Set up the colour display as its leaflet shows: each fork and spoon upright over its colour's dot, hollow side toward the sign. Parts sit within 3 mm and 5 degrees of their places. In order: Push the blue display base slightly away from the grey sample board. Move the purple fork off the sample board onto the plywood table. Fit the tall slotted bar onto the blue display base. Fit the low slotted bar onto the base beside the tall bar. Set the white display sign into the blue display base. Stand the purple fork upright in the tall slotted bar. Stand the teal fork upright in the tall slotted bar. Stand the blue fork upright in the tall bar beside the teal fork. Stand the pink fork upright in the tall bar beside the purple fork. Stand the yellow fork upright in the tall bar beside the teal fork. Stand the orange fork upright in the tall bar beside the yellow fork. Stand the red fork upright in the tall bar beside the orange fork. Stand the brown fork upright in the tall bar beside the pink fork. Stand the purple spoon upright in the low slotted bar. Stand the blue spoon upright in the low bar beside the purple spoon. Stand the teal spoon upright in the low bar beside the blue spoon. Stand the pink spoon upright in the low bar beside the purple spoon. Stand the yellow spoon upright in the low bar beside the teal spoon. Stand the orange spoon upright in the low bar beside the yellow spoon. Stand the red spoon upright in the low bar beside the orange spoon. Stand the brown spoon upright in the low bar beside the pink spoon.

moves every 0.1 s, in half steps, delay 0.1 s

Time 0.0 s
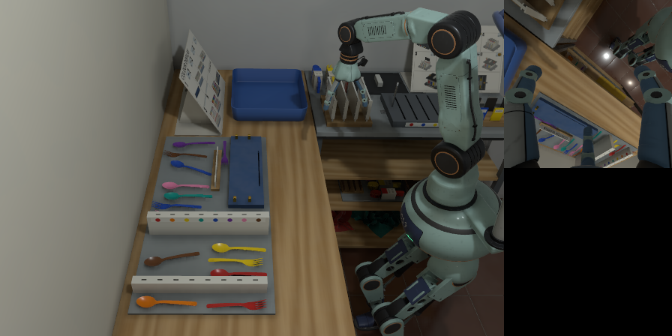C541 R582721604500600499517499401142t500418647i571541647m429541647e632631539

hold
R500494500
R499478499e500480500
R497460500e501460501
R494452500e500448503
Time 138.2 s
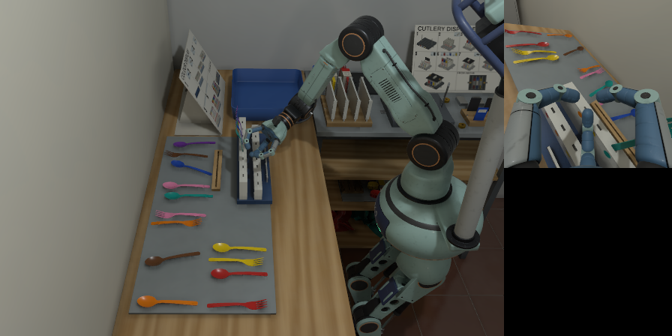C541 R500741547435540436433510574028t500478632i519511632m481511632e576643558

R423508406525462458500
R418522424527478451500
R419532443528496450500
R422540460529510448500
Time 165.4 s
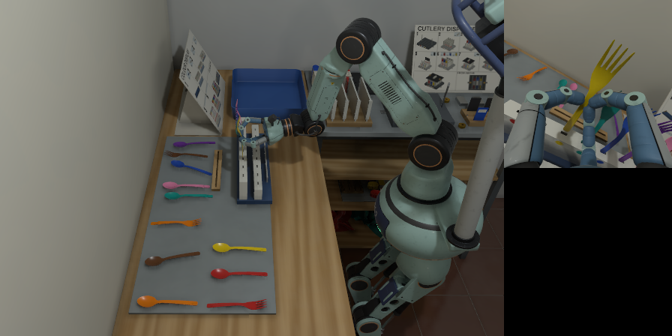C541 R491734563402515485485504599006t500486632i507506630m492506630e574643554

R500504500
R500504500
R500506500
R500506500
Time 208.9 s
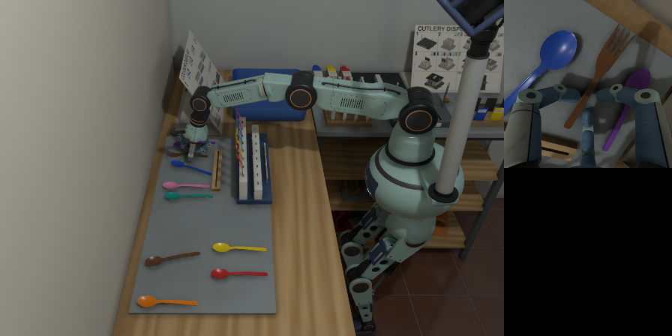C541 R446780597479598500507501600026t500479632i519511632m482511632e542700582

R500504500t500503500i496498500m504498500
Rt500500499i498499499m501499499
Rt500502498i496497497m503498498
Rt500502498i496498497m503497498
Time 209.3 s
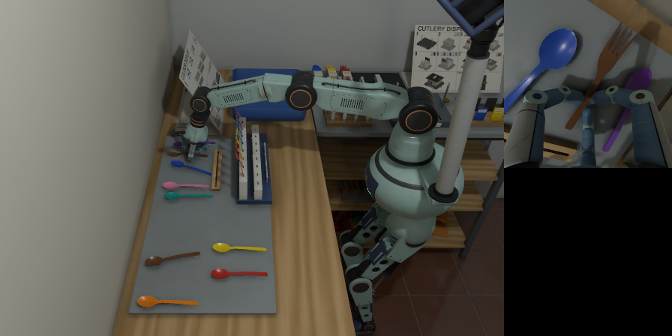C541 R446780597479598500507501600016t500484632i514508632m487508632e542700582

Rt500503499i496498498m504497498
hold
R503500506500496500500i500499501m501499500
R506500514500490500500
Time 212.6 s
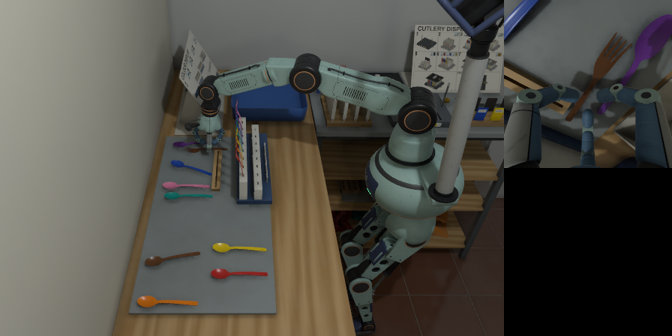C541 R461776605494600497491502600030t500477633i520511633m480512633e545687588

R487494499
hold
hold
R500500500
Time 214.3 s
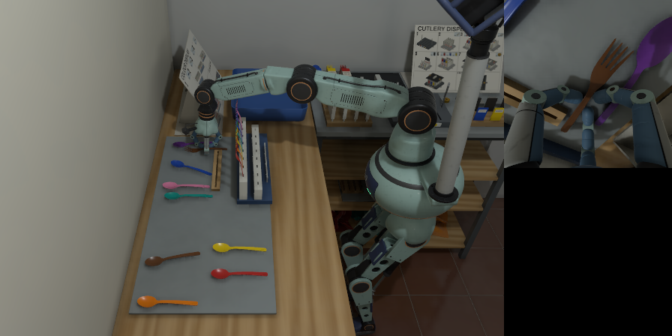C541 R459781605495600496492504600018t500483633i515508633m485509632e544697588

Rt500504500i496497500m504498501
Rt500499500i496497500
Rt500501499i499499499m500499499
Rt500503497i497498497m502498497
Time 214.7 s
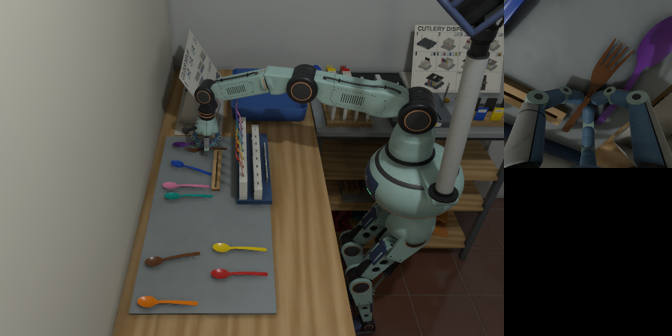C541 R459781605495600496492504600012t500484634i511507633m489507633e544697588

Rt500506497i495497496m505497496
Rt500506496i494496495m506496495
hold
R500496500t500506497i496496497m504496497
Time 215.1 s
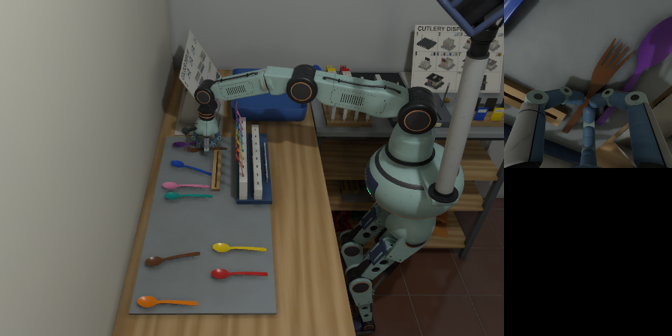C541 R459781605495600496492504600007t500486632i508506631m491507631e544697588

R500492500
R500484500
R500480500
R500476500
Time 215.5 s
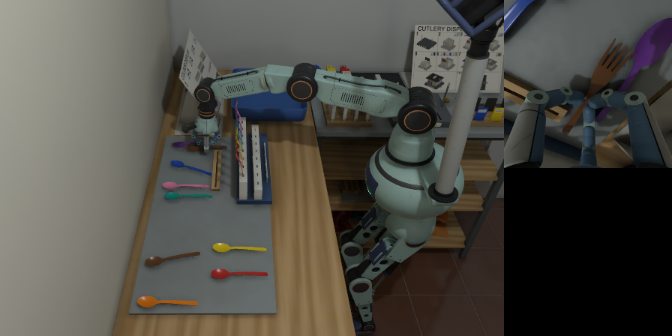C541 R459779605495600496492504600006t500486633i507506630m492507630e544696588

R500476500
R500484500
hold
hold
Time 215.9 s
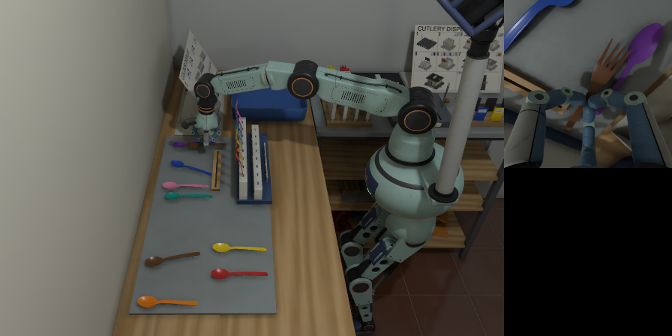C541 R459775605495600496492504600004t500488632i507505630m493506630e544693588

Rt500503498i500499500m500498500
R501502499
R510508498
R517514497
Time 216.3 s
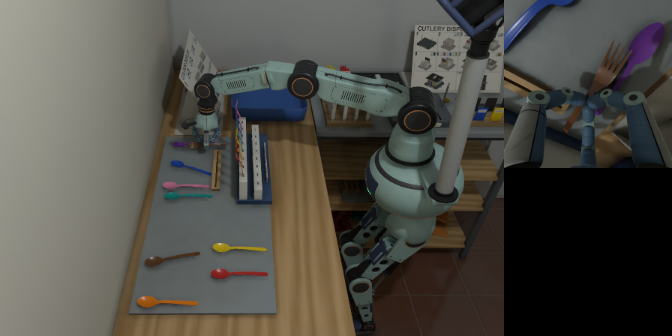C541 R459775605495600496492504600003t500488633i507505630m493505629e544693588

R518518495
R515518495500502500500
R508514497
R501510499
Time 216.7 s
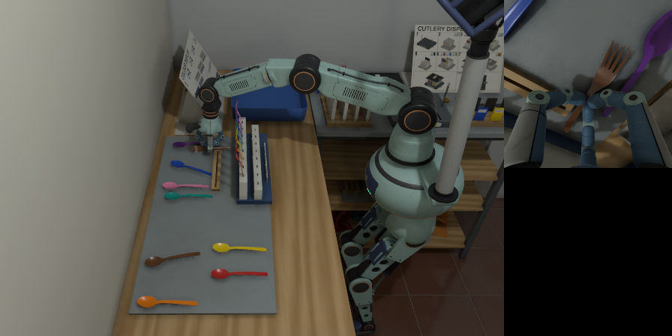C541 R463779604495600496493504600003t500488633i507505630m493505629e545687588

R500510500
Ri499499500m501498500
Rt500501499i502500501m498500502
Rt500495501i508504503m492503503
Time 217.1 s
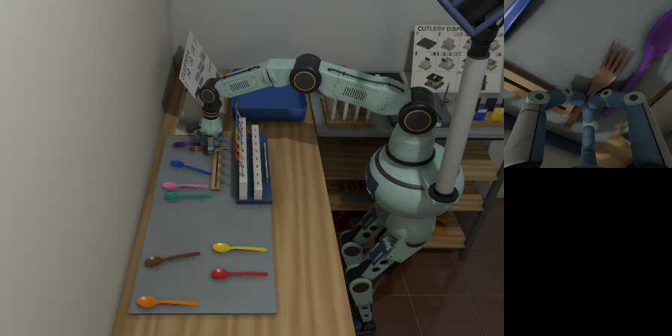C541 R463779604495600496493504600004t500488632i506505629m493505629e545687588

Rt500491501i512506503m488506503
Rt500490502i512506503m488506503
Rt500493500i509504501
Rt500498500i504501501
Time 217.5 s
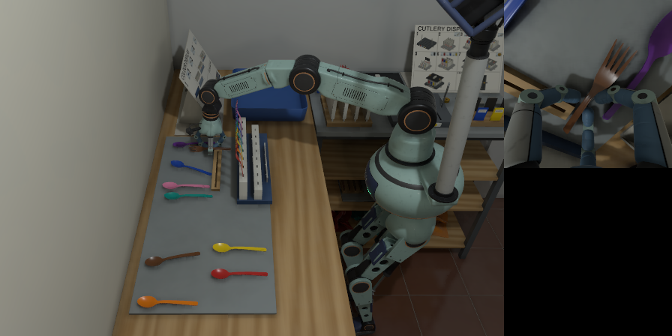C541 R463780604495600496493504600025t500479633i517511633m482510632e545688588

R500500500i501500500m499500500
hold
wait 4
R499502501500496497500
R499504501500494494500
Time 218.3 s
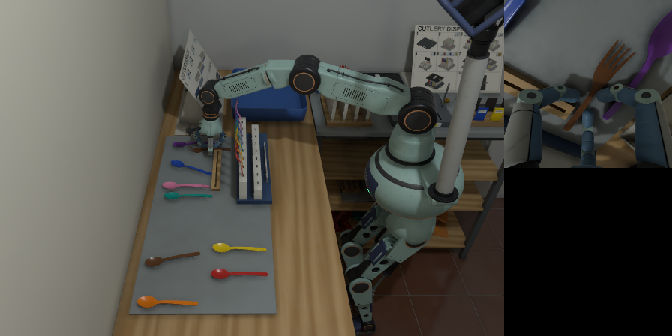C541 R463780604495600496493504600029t500478633i520511633m480511633e545688588

R499508501498494493500
R499506501498494493500
hold
hold
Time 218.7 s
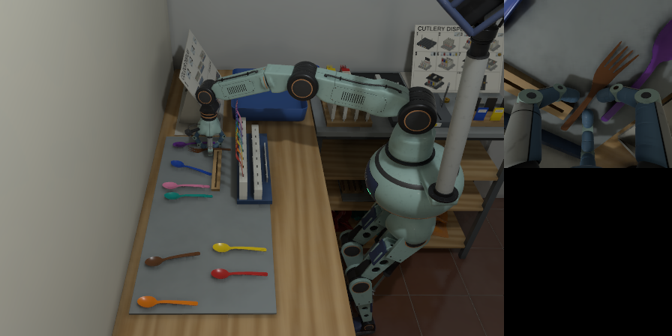C541 R463781605500600495488505599029t500478633i519511632m480511632e544695588

Rm501500501
hold
hold
R499502501500506500500t500505499i496498500m504498500
R497502503500512500500
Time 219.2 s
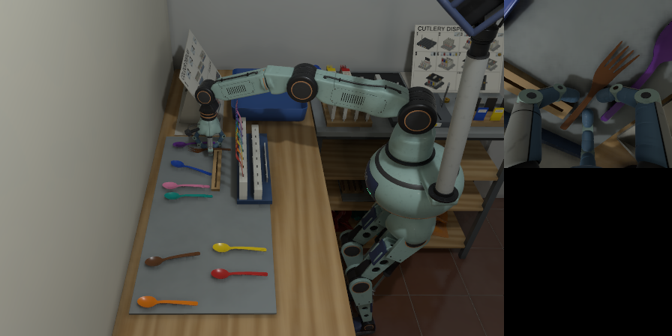C541 R463781605500600495488505599028t500478633i519511632m481510632e544696588

Ri496498500m504498500
Rt500504500i496498500m504498500
R500502500500502500500i496498501m504498501
Rt500503500i496498500
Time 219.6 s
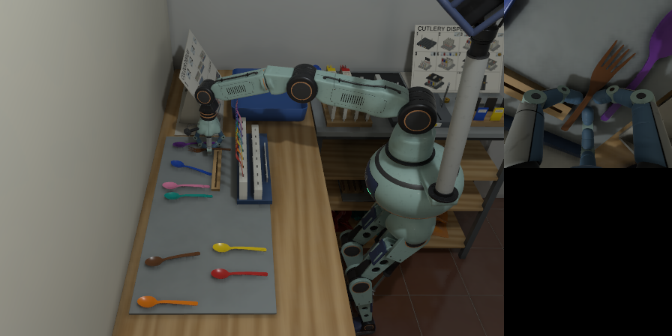C541 R462781605500600495493505600018t500483632i515508632m485508632e544697588

Rt500499500i496498500m504498500
Ri496498500m504498500
Rt500501499i499499499m501499499
Rt500504498i498498498m502498498
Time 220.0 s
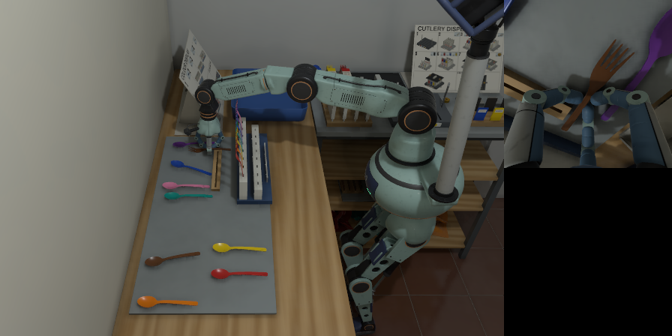C541 R462781605500600495494505600011t500483633i510506632m490506632e544696588

R500502500t500506497i496497496m504497496
Rt500506497i495497496m505497496
R500496500i495497497
R500490500
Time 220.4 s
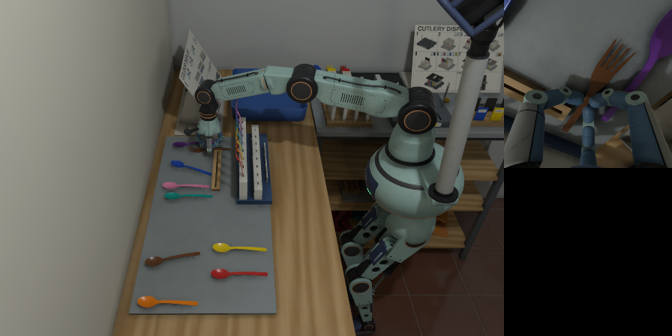C541 R463781605500600495494505600007t500485632i508506630m492506630e544697588

R500484500t500505497i497497498m503496498
R500480500
R500478500
R500478500
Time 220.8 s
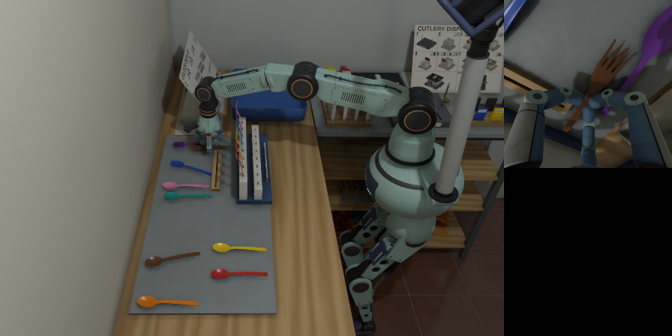C541 R462778605500600495494505600006t500486632i507506630m492506630e544694588

R500484500
hold
hold
hold
R500482500497498500500
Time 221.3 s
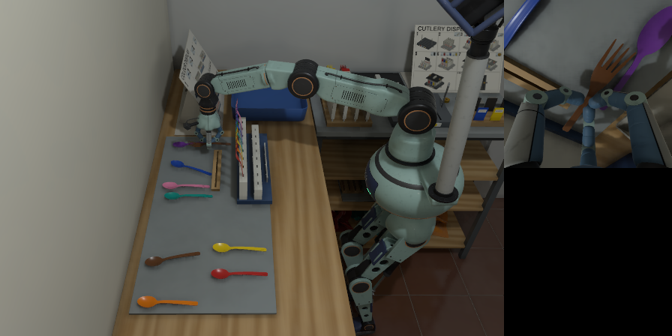C541 R462775605500600495494505600006t500486632i507506630m492506630e545692588

R497458500497496503500
R490428499489484515500
R486406498481472529500
R486388498476466546500
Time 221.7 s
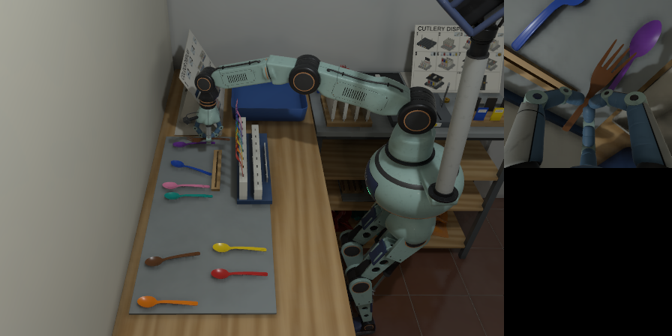C541 R462769605498600493491507599006t500486632i507506630m493506630e546686589

R487384496475464556500
R496386499481470561500
R507396504487480564500
R523404511494490562500
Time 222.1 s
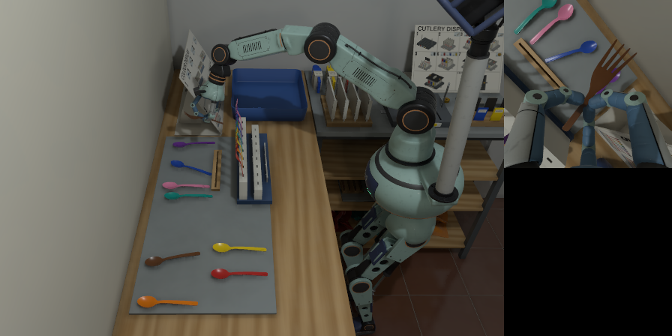C541 R458742603463588471460513591006t500486632i507506630m493506630e558660593

R536418517499500557500
R556434528499508548500
R572450540496512543500
R584462554490516540500
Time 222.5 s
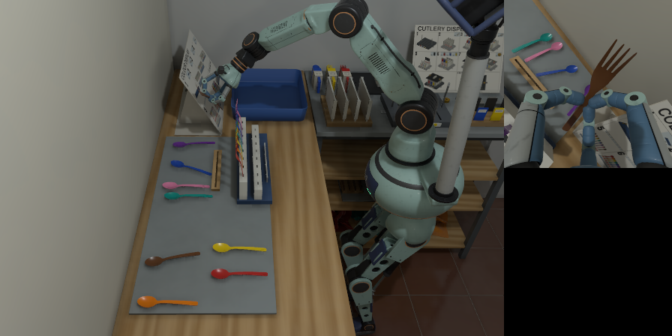C541 R465723607430565469457496590006t500486632i507506630m493506630e576639592

R587474559484520537500
R578490548483520536500
R569508532481518535500
R558534508481518532500
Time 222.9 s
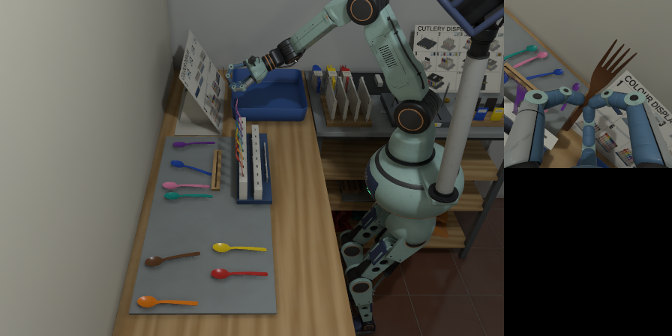C541 R483716619411539476472494596006t500486632i507506630m493506630e587632595

R549554491483520527500
R528562488487516520500
R505560489492512512500
R488548492497506506500
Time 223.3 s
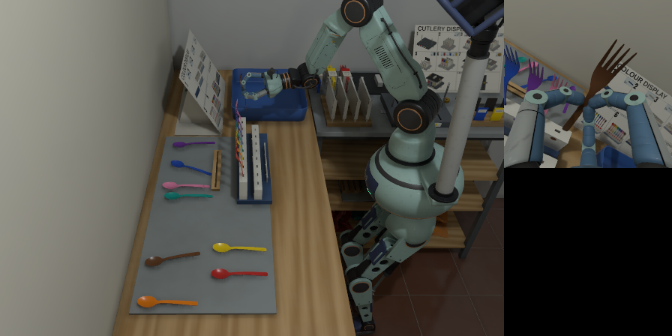C541 R493724619403519485485501599006t500486632i507506630m493506630e583637601

R483534492
R487518496
hold
hold
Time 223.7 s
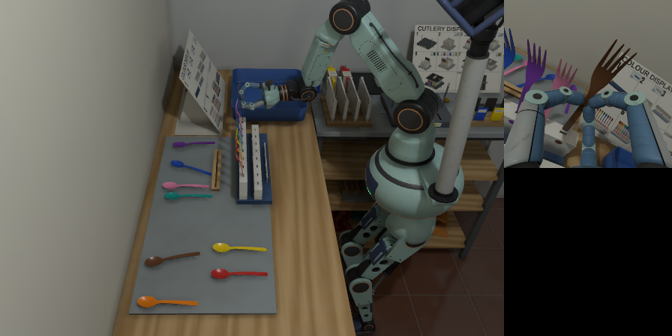C541 R490733618402515488489502599006t500486632i507506630m493506630e576643603

hold
hold
R500504500
R500508500
R500510503
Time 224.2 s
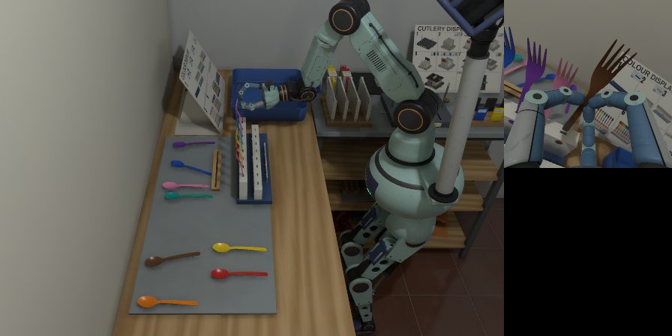C541 R490733618402515488489502599006t500486632i507506630m493506630e576644603

R500510503
R499508501
R500506500
R500506500
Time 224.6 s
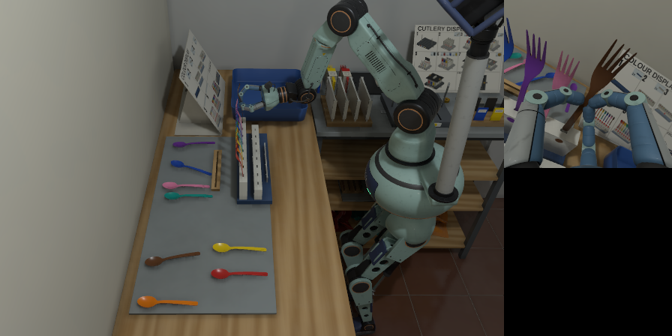C541 R490735618402515488488502599006t500486632i507506630m493506630e575645604

hold
R500504500
R500504500
R500506500
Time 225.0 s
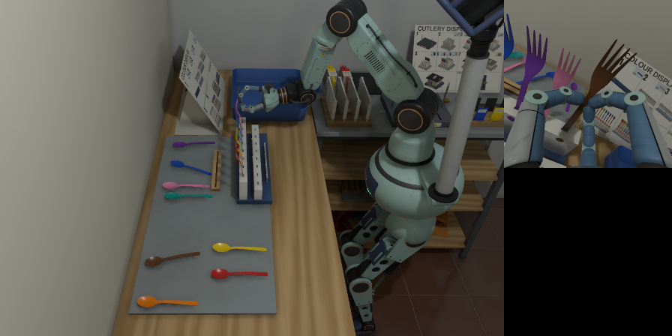C541 R490736618402515488489502599006t500486632i507506630m493506630e575646604

R500506500
R500508500
R500510500
R500512500
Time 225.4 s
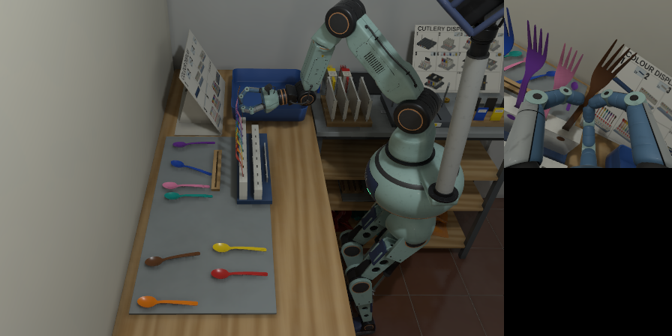C541 R490738618402515488489502599006t500486632i507506630m493506630e574647605

R500512500
R500510500
R500510500
R500512500
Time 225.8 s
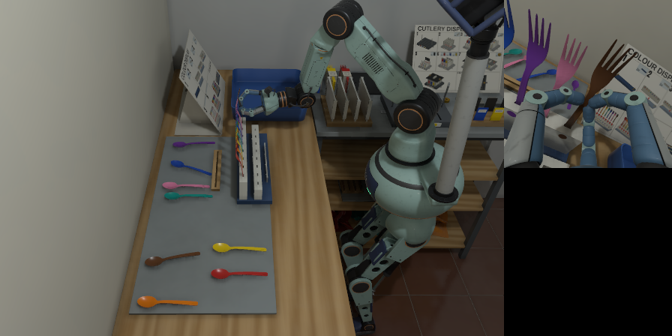C541 R490740618402515488488502599006t500486632i507506630m493506630e573649606

R500512500
R499510501
R497510500
R500512500
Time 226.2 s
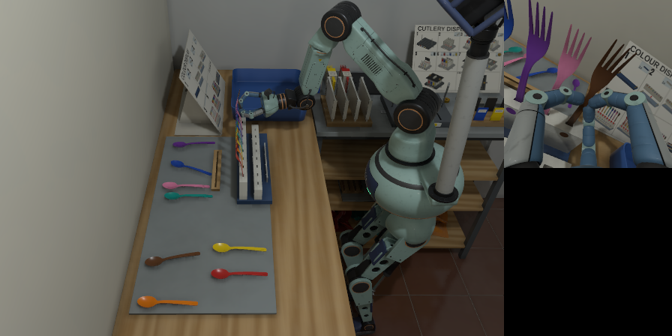C541 R490743618402515488488502599006t500486632i507506630m493506630e571651606

R501510499
R500506500
R500504500
hold
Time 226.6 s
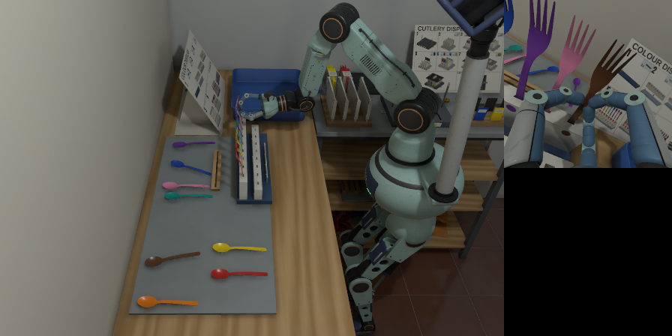C541 R490744618402515488489502599006t500486632i507506630m493506630e570652607

R500502500
R500502500
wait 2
Rm503497498
Rt500503499i501499500m500498500
Rt500499500i506501502m495501501
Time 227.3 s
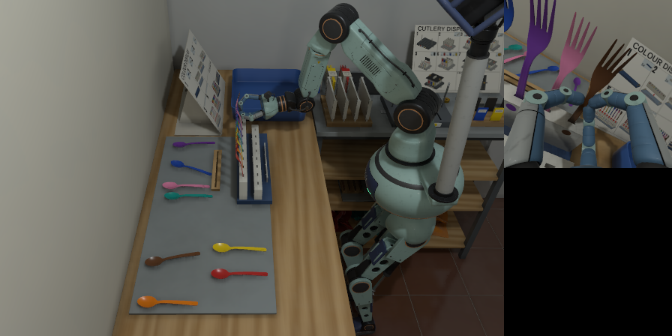C541 R490745618402515488489502599006t500486632i507506630m493506630e570653607

Rt500497501i508503503m493502502
Ri508503502m492502502
Rt500498500i506502502m493502502
Ri502501501m497501501
